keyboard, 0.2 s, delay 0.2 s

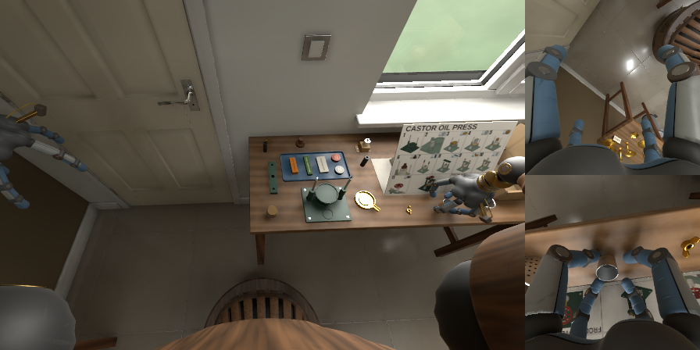R 727 829 400, -5 99 12, -64 -13 76, 65, tips 0 -45 179, 40 0 179, 0 40 179, -40 0 179. L -631 539 365, 0 100 0, 100 0 5, 195, tips 0 110 179, 110 0 179, 0 -110 179, -110 0 179. Base. Camera 855, 0 84 54, 100 0 0

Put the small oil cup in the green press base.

R> d2 r3 s3 i2 q1 x10 thumb 0 5 0 index 2 0 1 middle 0 2 1 ring -2 0 1
